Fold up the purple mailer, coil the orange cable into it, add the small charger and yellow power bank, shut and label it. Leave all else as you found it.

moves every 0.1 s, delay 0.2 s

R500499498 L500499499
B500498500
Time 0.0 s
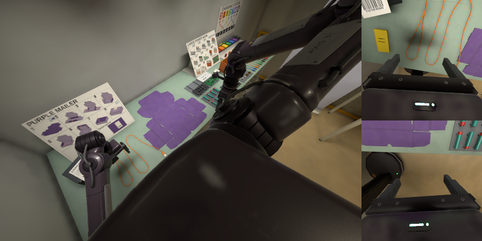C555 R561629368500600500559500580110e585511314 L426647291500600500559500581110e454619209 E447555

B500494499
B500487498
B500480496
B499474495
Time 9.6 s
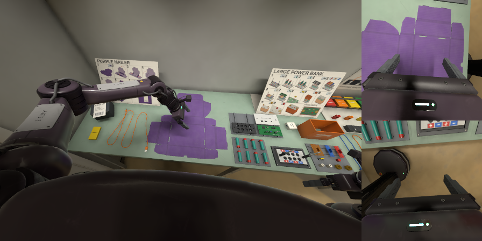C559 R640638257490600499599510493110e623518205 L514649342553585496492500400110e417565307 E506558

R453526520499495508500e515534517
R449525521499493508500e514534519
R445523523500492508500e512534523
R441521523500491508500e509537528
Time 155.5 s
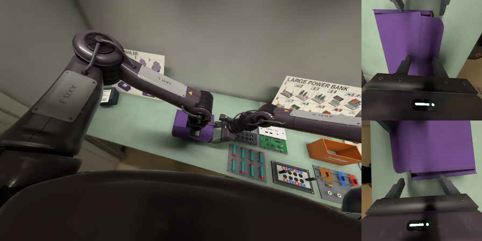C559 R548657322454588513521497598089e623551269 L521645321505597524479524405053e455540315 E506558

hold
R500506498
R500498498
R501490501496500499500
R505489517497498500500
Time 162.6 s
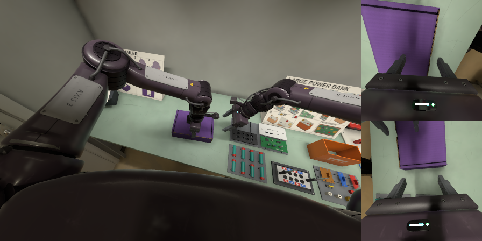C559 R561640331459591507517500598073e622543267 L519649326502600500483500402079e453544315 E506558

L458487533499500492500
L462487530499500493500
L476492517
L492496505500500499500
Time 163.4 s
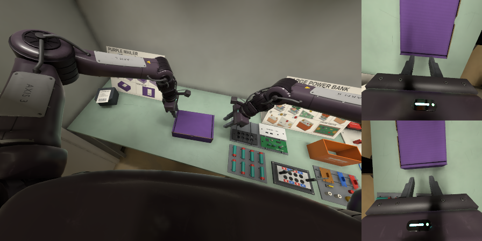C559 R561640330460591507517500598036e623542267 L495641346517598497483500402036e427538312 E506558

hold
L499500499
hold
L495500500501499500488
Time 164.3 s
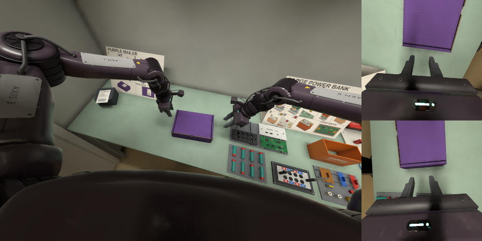C559 R561640330460591507518500598036e623542266 L485641348518598505487508401031e415538308 E506558

Re496497505 L442497510513492497500
L443498509513493497500e457515457
L442498509513493497500e461518453
L440499509513493497500e468515453
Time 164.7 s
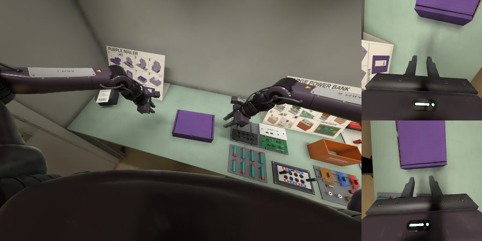C559 R562640330460591507518500598036e624542267 L460640353522594528500528404024e393540292 E506558

L440499508514494498500e475510454
L442501507516497499500
L442503506517499501500
L441503506518500502500
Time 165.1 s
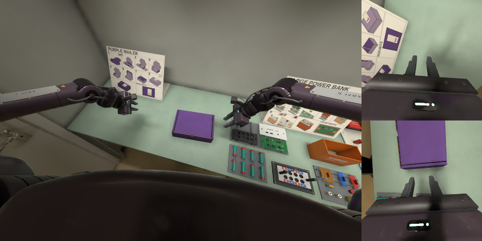C559 R562640331460591507517500598036e624541267 L434639358521585548510547412024e378546270 E506558

L442503505518501502500
L442504505517501503500
L442505505518501503500
L444507508520501502500
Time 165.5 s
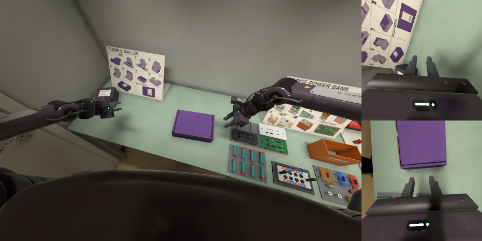C559 R562640331460591507517500598036e624541268 L408641361520570568509568427024e373550253 E506558

L446510510521501502500e507513525
L461510511520501502500e510524532
L476511510518500502500e514531533
L483510511517500502500e520538535
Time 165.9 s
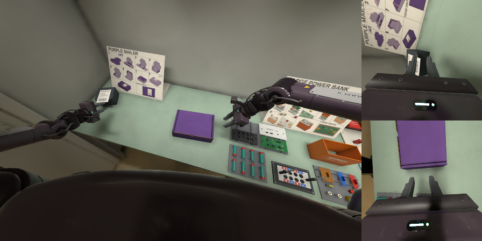C559 R562640331460591507517500598036e624541268 L383645365518549585505586449024e374552256 E506558

L485509511517500501500e525549528
L491506507512500500500
L497503501
L500498500502499500500
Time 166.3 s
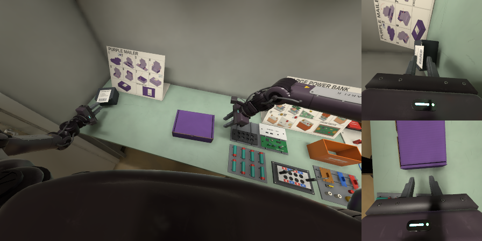C559 R562640331460591507518500598036e624541267 L372650369518527595502596473024e381569269 E506558

hold
hold
L500501506
L499505516500501500500
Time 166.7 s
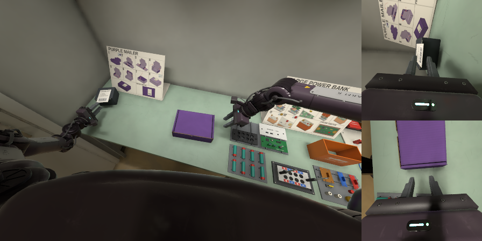C559 R562640331460591507517500598036e624541267 L371651370518522596502597477024e384574270 E506558

L499506520
L499503520
L499501516
L500500510
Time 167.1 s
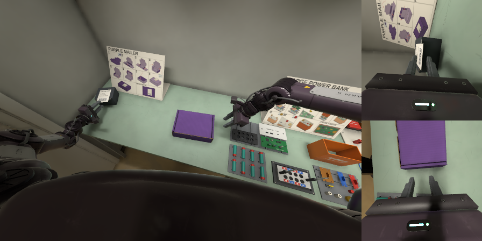C559 R562640331460591507517500598036e624541267 L371653376519522596502597477024e389580273 E506558

L500498505
hold
hold
L501499498500500500476
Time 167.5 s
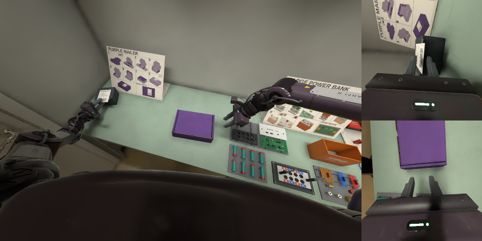C559 R562640331460591507517500598036e624541267 L370654381519522596502597477024e394586275 E506558

hold
hold
hold
hold
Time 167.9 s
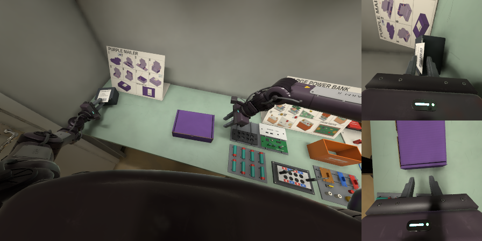C559 R562640331460591507517500598036e624541267 L370654381519522596502597477023e394587275 E506558

hold
hold
hold
hold
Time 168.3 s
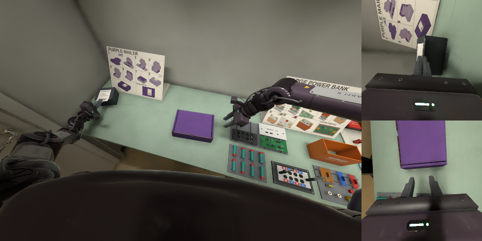C559 R561640331460591507517500598036e623541268 L369653382519521596502598478000e394587276 E506558

L502500497
L502497494496500500500
L502492490495500500500
L501485486495500500500
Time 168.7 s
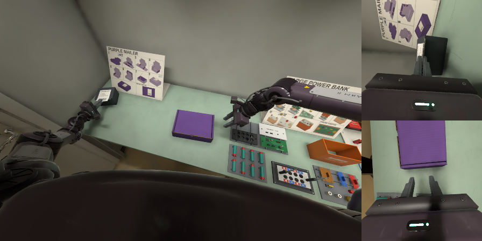C559 R562640331460591507517500598036e623541268 L370653381518521596502598478000e393586275 E506558

L502479484495500500500
L502477481495500500500e476463477
L503474479495501499500
L507471478496501499500
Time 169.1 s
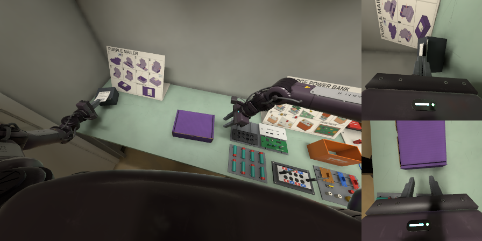C559 R562640331460591507517500598036e624541267 L370647376518528594503596471000e383569272 E506558

L526478476498502500500
L548488475499504500500
L557492475500504500500
L557492476500504500500
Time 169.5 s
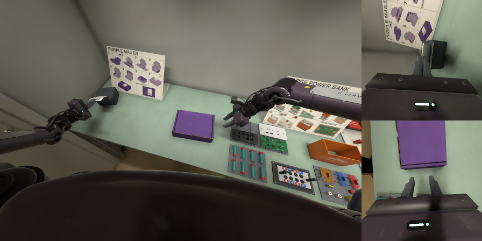C559 R562640331460591507517500598036e624541267 L375637367519533592503594466000e375555257 E506558

L556493476500504500500
L557493475500504500500
L557494476500504499500
L557494477500504499500
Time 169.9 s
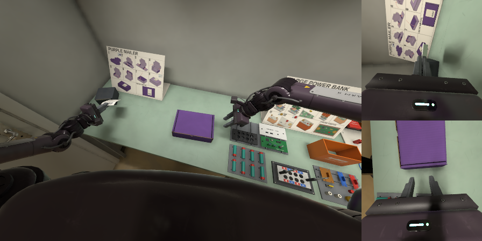C559 R562640331460591507517500598036e623541268 L399634357524533591501594466000e372550249 E506558

L558495480501504500500
L559496483501503500500
L559498485500503500500
L560498487500504500500e507516528
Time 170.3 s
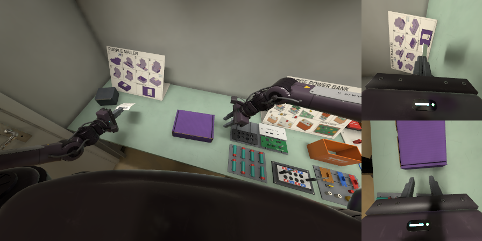C559 R562640331460591507517500598036e623541268 L424631347529533590499594466000e372550249 E506558

L560499489500504500500e511520534
R499499500500497499500 L560499491500503500500e515523538
R496500506502484496500 L561500490500503500500e520528539
R493500512505471492500 L560500490500503500500e525530539
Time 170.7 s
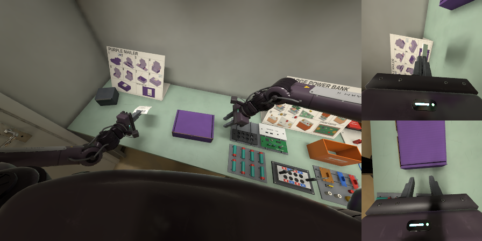C559 R562640331460591507517500598036e623541268 L450631342534533588497594466000e375557260 E506558

R491500514506465490500 L560500491500503500500e529531537
R491500515506464489500e470494533 L559500491500503500500e534532535
R491500515506465489500 L560500490500503500500e539533532
R491500514506464490500 L561500489501503500500e543532529
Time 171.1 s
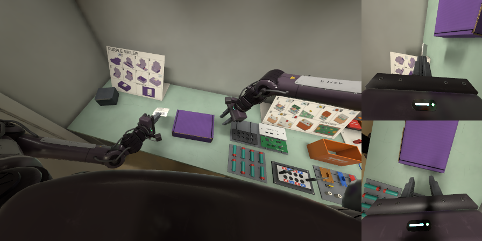C559 R559640335468595499480494598036e615537279 L477631338538534586496594466000e385570276 E506558

R492498516506464490500e467497525 L560501489501503499500e546531523
R492499516506464489500 L559503490500503499500e549530517
R492500516506464489500e468500519 L559508490e553529513
R492499516506467490500e472500515 L554509490e552526508
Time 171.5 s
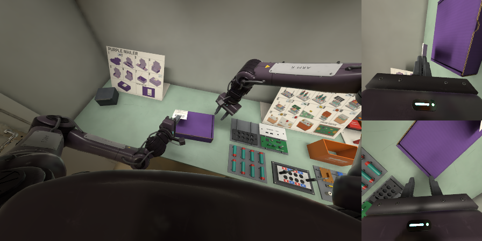C559 R555640343485599495432493573036e601535290 L503632335542533585495594466000e404585288 E506558

R495500509504480494500 L533506493
R498499502502493498500 L511501496
hold
hold
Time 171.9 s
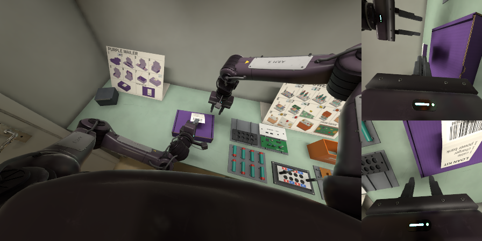C559 R552641349500600499406500535036e590534296 L524635331543533584494594466000e424595292 E506558

R500499499
hold
hold
R501499499
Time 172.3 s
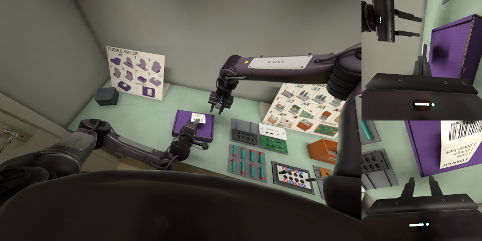C559 R552640349500600500406500534036e590534296 L525635331543533584494594466000e424595292 E506558

hold
R500499499
hold
hold
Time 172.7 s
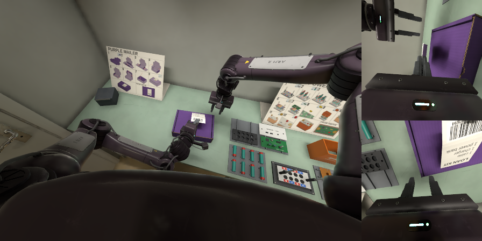C559 R552640349500600500406500534036e591534296 L525635331543533584494594466000e424595292 E506558

L500511500
R496501500500499500500 L501521500
R478506503503495499500 L501523498
R459511506505491498500 L499520496
R450514507506489498500 L498518494
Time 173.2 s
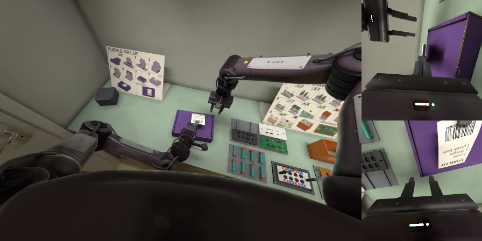C559 R551641350500600500406500533036e590534296 L525641332543533584494594466000e424597291 E506558

R452516507507489498500 L497516494e506505498
R468521504505493499500 L498515494e506504498
R486524501 L499513495
R497520500 L501508496500500501500
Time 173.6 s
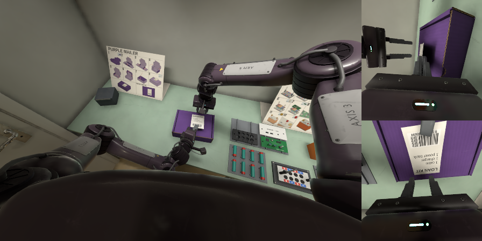C559 R531648353502600509402501518036e577538302 L525649330543533584494594466000e427600289 E506558

R500513499 L502502498500500501512
hold
R501503498 L500499498500500500500
hold
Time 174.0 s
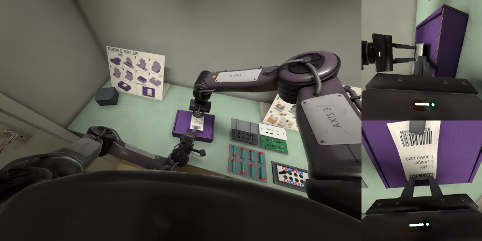C559 R529655353502599510402500517036e572544303 L525652329543533584494594466001e427601288 E506558

hold
L500498497
L499497492
L497497484e498506492
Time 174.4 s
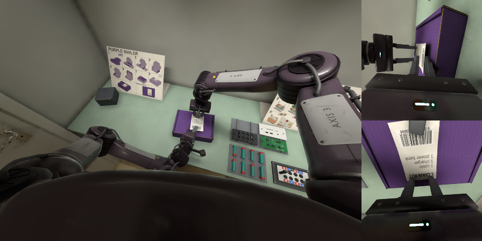C559 R529655353502599510402500517036e572544303 L525652329543533584494594466012e428601288 E506558

L496496477e495512483
L495499471e494517475
L495505470e493518470
L496516480e495516469
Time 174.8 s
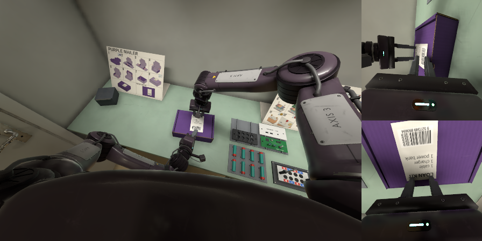C559 R529655353502599510402500517036e572544303 L523651321543534584494594466012e426604284 E506558

R501502497 L499524492e497513473
R500502491 L500520502e500507486
R499502483 L501510506
R498502478 L501503505
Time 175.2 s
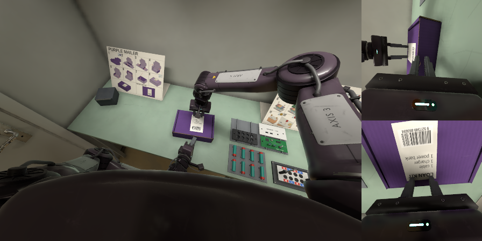C559 R529655353502599511402500517036e572545303 L522658315542533584494594466012e424611271 E506558

R497502477
R496502477
R496502478
R497502478e503496499
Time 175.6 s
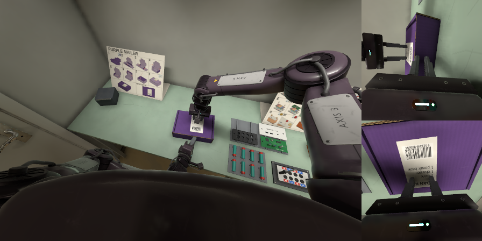C559 R528656346502599511402500518036e576544303 L522660316543533584494594466012e425612270 E506558

R497501477e503496499
R496501478
R496501478
R497501479
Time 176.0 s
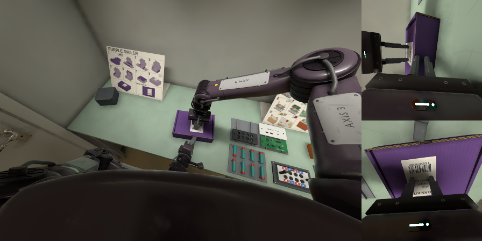C559 R526656337502599510402500517036e578542302 L522660316542533584494594466012e425612270 E506558

R497500481
R498500487 L501500500
hold
hold
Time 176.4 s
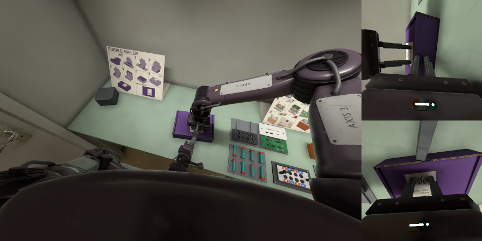C559 R525656329502599510402500518036e579542302 L522660316542533584494594466012e424612271 E506558

hold
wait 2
L502499498
hold
hold
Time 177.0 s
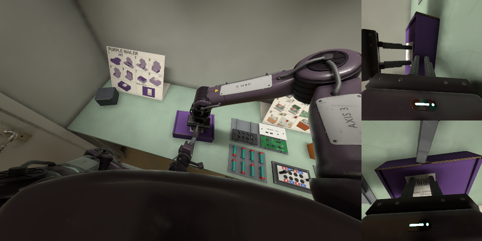C559 R525656329502599510402500517036e579542302 L522660316542533584494594466012e425612271 E506558

hold
R505480498500501500500 L482487491498502501518
R511461497500502500534 L464474484496504501540
R524461495498507501500 L454470492494507502540
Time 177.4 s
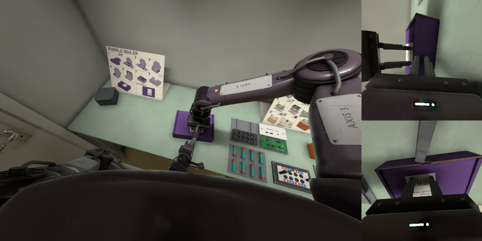C559 R525656329502599510402500517036e579542302 L523660316542533584494594466012e425612270 E506558

R538472492496513501500e535483482 L451471504492509502540e432442512
R546479492496515501500e537486479 L450472511491510502540e432427506
R547481493496514501500e537489476 L450472513491510503540
R547481492495514502500e536492473 L450472512490510503535
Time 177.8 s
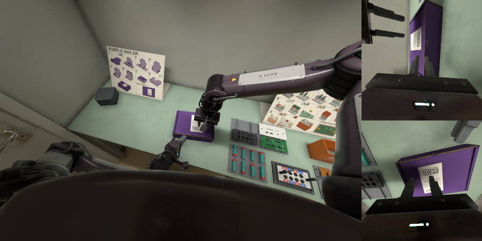C559 R535641327502600507404500528039e592533296 L505648314549542576488590458020e401596273 E506558

R544481491496513502500e531493473 L453473509491510502500
R526488494498508501500 L470483503494506502500
R509496497
hold
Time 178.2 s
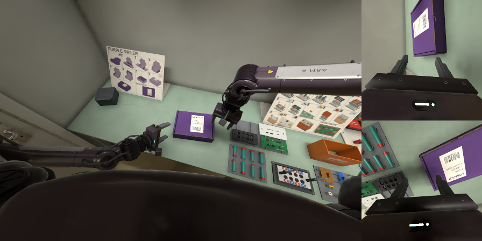C559 R555633324500600501412499548070e608529283 L483636319558553562477583450069e377563263 E506558

hold
hold
hold
hold
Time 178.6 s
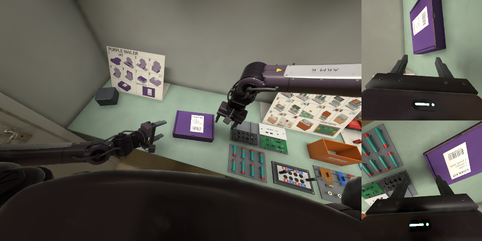C559 R557632324500600500413500550070e609529283 L481635319558555560476582448069e376559260 E506558

hold
hold
hold
hold
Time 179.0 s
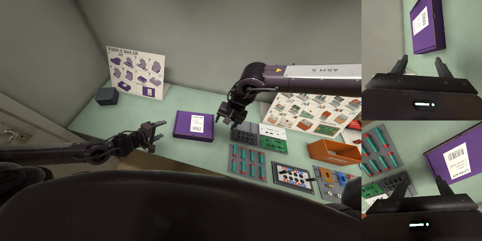C559 R557632324500600500413500550070e609529283 L481635319558555560476582448069e376559261 E506558

hold
hold
hold
hold
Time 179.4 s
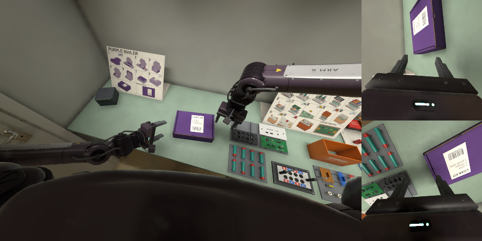C559 R557632324500600500413500550070e609529283 L481635319558555560476582448069e376559260 E506558

hold
hold
hold
hold
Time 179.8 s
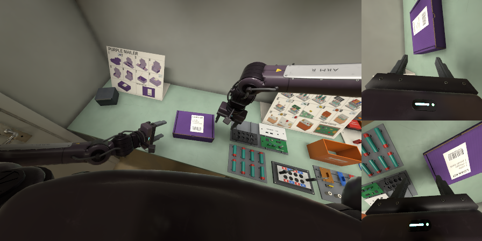C559 R557632324500600500413500550070e609529283 L481635319558555560476582448069e376559260 E506558

hold
